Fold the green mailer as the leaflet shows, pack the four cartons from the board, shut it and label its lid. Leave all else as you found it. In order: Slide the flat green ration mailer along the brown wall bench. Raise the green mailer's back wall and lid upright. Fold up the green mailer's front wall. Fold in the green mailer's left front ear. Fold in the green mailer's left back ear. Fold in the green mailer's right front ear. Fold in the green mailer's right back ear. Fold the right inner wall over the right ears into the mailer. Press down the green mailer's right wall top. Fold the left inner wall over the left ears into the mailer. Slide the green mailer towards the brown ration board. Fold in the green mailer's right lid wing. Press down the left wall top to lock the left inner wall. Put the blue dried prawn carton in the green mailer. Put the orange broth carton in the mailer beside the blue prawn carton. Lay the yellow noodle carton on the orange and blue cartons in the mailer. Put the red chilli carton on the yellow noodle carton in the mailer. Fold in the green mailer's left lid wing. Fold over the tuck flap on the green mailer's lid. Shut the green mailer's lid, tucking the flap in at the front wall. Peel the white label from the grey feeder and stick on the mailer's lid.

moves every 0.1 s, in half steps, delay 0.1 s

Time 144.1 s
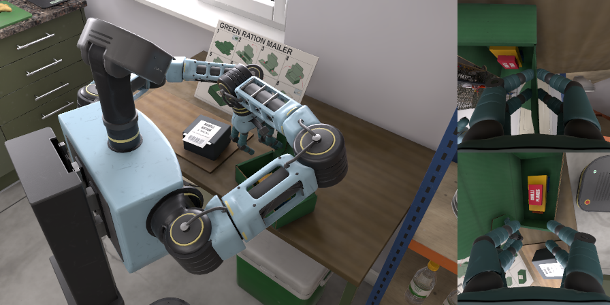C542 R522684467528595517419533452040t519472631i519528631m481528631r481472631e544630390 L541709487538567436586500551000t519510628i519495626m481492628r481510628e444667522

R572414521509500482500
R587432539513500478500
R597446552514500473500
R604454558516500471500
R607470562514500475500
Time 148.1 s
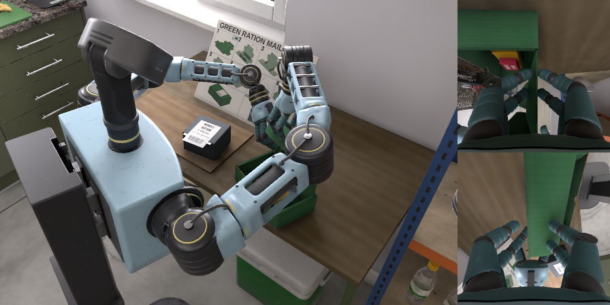C542 R544687477502600501414502449043t519471631i519530631m481530631r481471631e541640400 L537710491539567436586500551019t519520630i519485628m481481630r481518629e438668524

L442500606t500485496i500519494m500521493r500480493
L497502583496502499500t500480491i500529485m500531485r500470485
L557508554491504495500t500501501i500499501m500499501r500501501
R501502496m500498500 L597520511t500499501i500503500m500503500r500496500
L607532475493502497500t500505504i500489505m500492505r500508505
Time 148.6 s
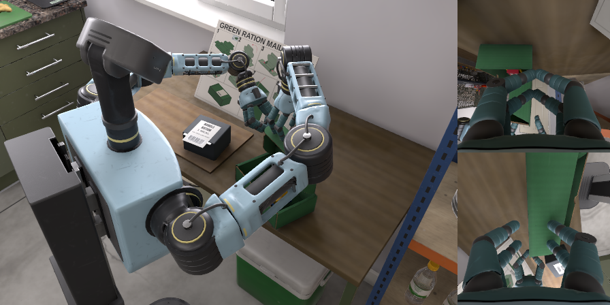C542 R543687478502600501414502449042t519471631i519529631m481530632r481471631e541640400 L534711509539564434586500550000t519511628i519495627m481492627r481507627e443669522

Ri500501500 L598548438t500501501i500498501m500500501r500500501
L583560410502498500500t500503502i500492503m500494503r500507503
Rm500497499 L572564391504498501500i500495502
L567560384506498501500
L557546388e554514455
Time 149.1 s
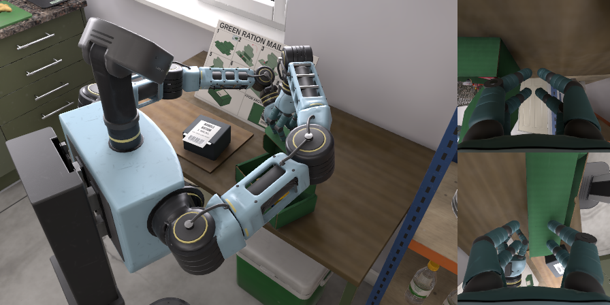C542 R544687477502600501414502449042t519471631i519529631m481529631r481471631e541639400 L553721495538563433587501550009t519514631i519488630m481487631r481512631e459674512

L544528396
Ri500499500 L527512427
Ri500499500m500499500
L503500483
hold
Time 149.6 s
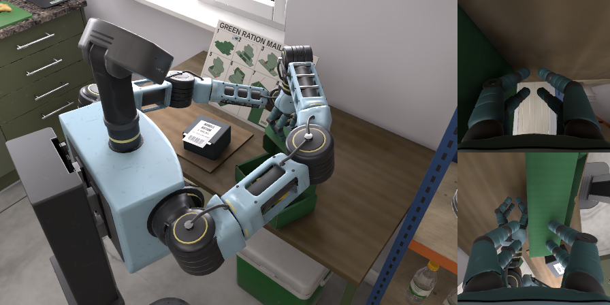C542 R544687477502600501414502449042t519471631i519529631m481528631r481471631e541640400 L560726480539564434586500550011t519514631i519487631m481486631r481513631e464675508

hold
hold
R484512486498502502500m500500501 L495498497
R470522476 L493498495
R459530468498502502500i500499501
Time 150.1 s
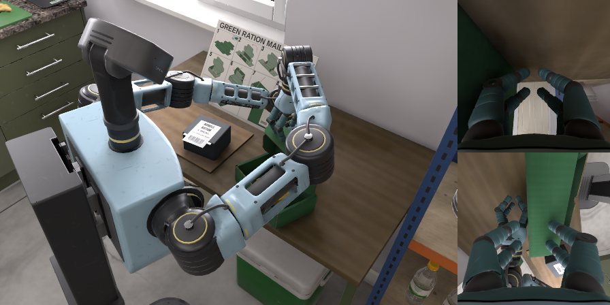C542 R542687477501600501414501449042t519471631i519529631m481528631r481471631e542640399 L560726480539564434586500550011t519514631i519487631m481486631r481513631e464675509

R455534469
R455538469
R455542473i500501500 Li500498500
R457546474m500501500
R462548476 Li500498501
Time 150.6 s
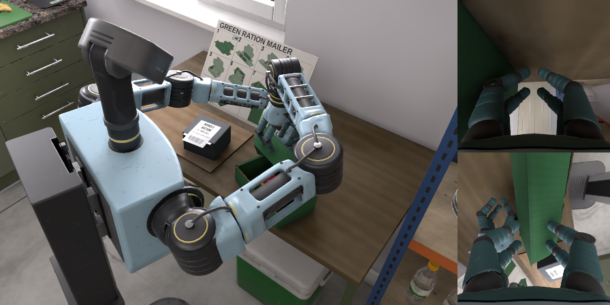C542 R534694471501600500413501450042t519471631i519529631m481528631r481471631e545642395 L560726480539564434586500550010t519514631i519487631m481486631r481513631e464675509

R464550477503500495500
R466550479506500489500 Li500498501
R469550481513500478500
R473546482516500471500i500498499m500498500 Li500498500
R484538490
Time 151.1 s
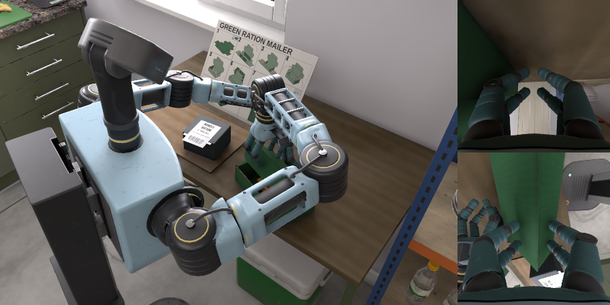C542 R527704467508600504414509450044t519471631i519531631m481531631r481471631e547644392 L560726480539564434587500550011t519514631i519486631m481486631r481513631e464675509

R497530496m500497500
R497534496510500484500i500497500
R493538493514500473500i500496500m500496500
R489530494514500475500
R493518495510500484500i500495500m500495500
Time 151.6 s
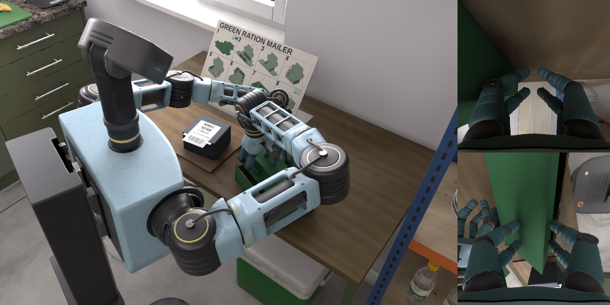C542 R525710466522597513416526451044t519471631i519531631m481531631r481471631e547644392 L560726480538564434587500550011t519514631i519486631m481486631r481513631e464675509

hold
Ri500495500m500495499
Li500497500
Rm500495499
R502506498502500498500t500498500i500498500m500498500r500498500
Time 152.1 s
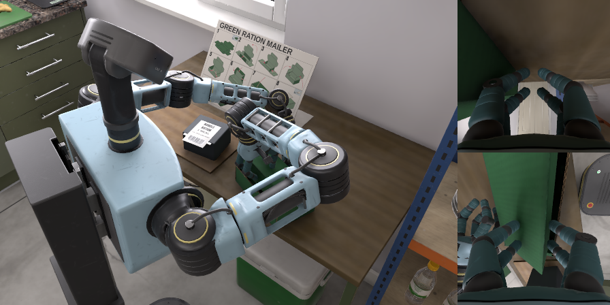C542 R525712466526595515418530452042t519471631i519529631m481530631r481471631e547643392 L560726480538564434587500550011t519514631i519487631m481486631r481513631e464675509

R499512496501500496500i500499500
R497516496498498502500t500495500i500502500m500502500r500495500
R495516495492498513500i500503500m500503500e502508500
R495512495486500525500t500494500i500506500m500506500r500494500
R495510495481500533500i500506500m500506500
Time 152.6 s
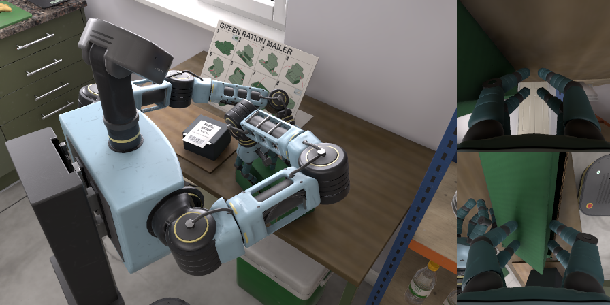C542 R524714465523596514417527451051t519467631i519533631m481533631r481467631e547645392 L560726480538564434587500550011t519514631i519487631m481486631r481513631e464675509

R495508495479500536500t500496500i500506500m500506500r500495500
R497512496480500538500t500496500i500504500m500504500r500495500 Li500496501
R500514498481500535500i500501500m500502500
R500514498484500529500r500496501
R500518498489500520500
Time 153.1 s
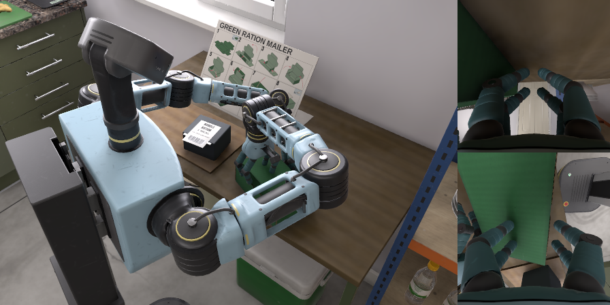C542 R523715465500600500414500449061t519461631i519539631m481539631r481462631e547650393 L560726480538564434587500550012t519514631i519485631m481486631r481513631e464675509

R497522496r500497501 Li500498500
R497522496495500507500
R497518496t500501500
R498516498
hold
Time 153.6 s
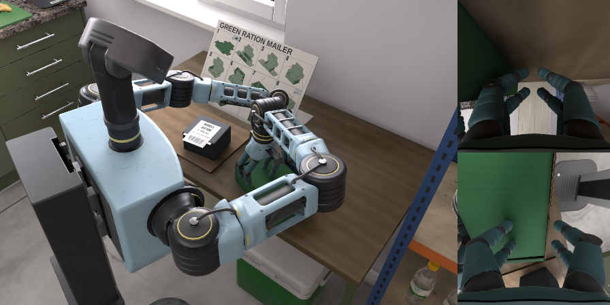C542 R523718464493600496414492449062t519461631i519538631m481539631r481461631e547652393 L560726480539564434587500550012t519514631i519486631m481486631r481513631e464675509

R498506498
R498494498t500501501 Li500498500
R497474496500500498500
R497452496506500489500
R495446495508500485500r500501500
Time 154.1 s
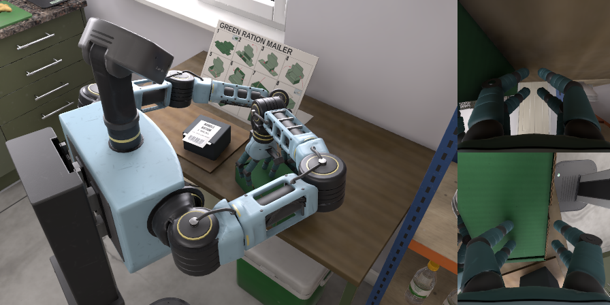C542 R523716465494600496414493449061t519462631i519538631m481539631r481460632e547650393 L560726480538564434587500550013t519514631i519485631m481486631r481513631e464675509

R495460497506500489500 Li500500501
hold
Rr500502500
L500500498i500501500
hold
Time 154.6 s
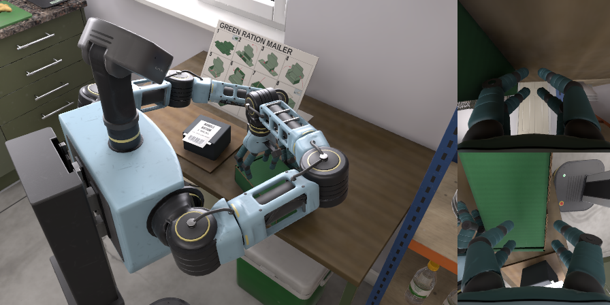C542 R523710464500600500414500449060t519462632i519538631m481539631r481461631e547647392 L560726480539564434586500550013t519514631i519485632m481486631r481513631e464675509

R500494498t500505500i500494500m500494500r500505500 L500494498t500506500i500496499m500494500r500506500
R506462501t500511500i500488500m500488500r500512500 L503464508501502494500t500509500i500492499m500491500r500509500
R513432506t500512500i500488500m500488500 L508434515506504485500
R513436506t500503499i500495499m500495499r500506499 L511426519514508459500i500495500
R507460503t500511497i500483496m500483496r500517496 L508438515524514433500
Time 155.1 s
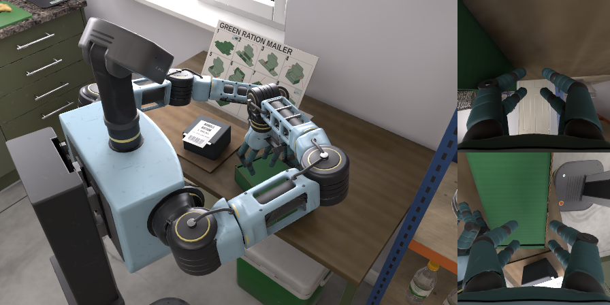C542 R524704465500600500414500449040t519472632i519528631m481529631r481471632e547644392 L561720481541564435587495549027t519522631i519479631m481479631r481521631e462673511

Rt500505499i500494499m500494499r500506499 L506452511531518412500
Rt500511498i500486497m500486497r500514497 L504458510533520404500
Rt500497501i500505501m500505501r500495501 L504462512533522400500
L504464512535522399500
Ri500508502m500508502 L506466511534522397500
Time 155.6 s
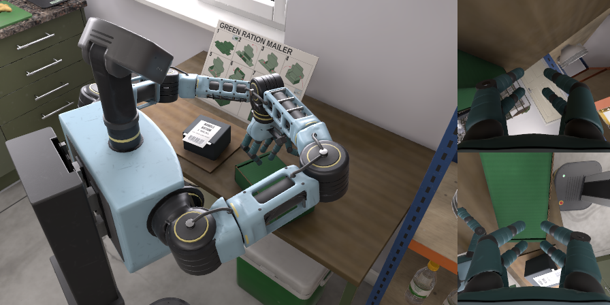C542 R525700466500600500414500449024t519479630i519519629m481519629r481481630e547643392 L563710484566544439571436530029t519523631i519478631m481477631r481522631e450681516

Rr500496501 L508466511534520397500
L508468511532520398500
L508470513531518404500
L506480509521512430500
L503490504512506460500
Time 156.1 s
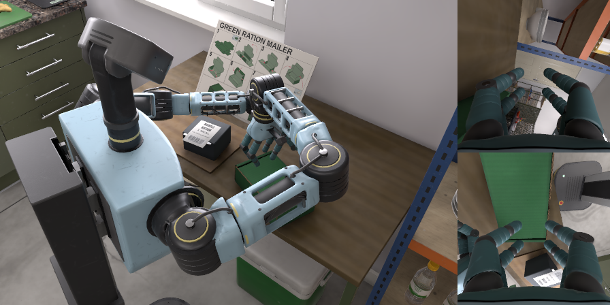C542 R525700466500600500414500449034t519475631i519525631m481525631r481475631e547643392 L565702487575510435514401501029t519523631i519478631m481477631r481522631e449695508

hold
L497498496
hold
hold
B497498504
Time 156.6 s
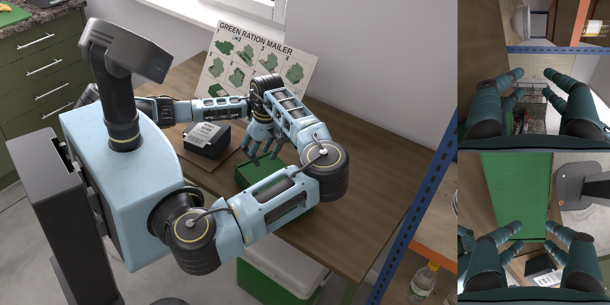C542 R525700466500600500414500449034t519475631i519525631m481525631r481475631e547643392 L566702487575503434502400498029t519523631i519478631m481477631r481522631e449696506

B490492516
B480483533
B471475548
B465469559
B461466565
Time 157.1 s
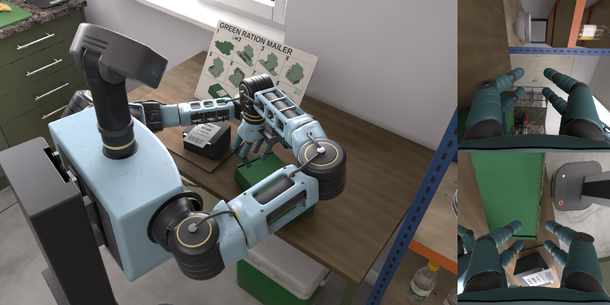C542 R514701463500600500420500440035t519475631i519525631m481525631r481475631e543643391 L552702489582503443502400498029t519523631i519478631m481477631r481522631e430696492

B460465567
B463467563
B468472554
B476479541
B485488525
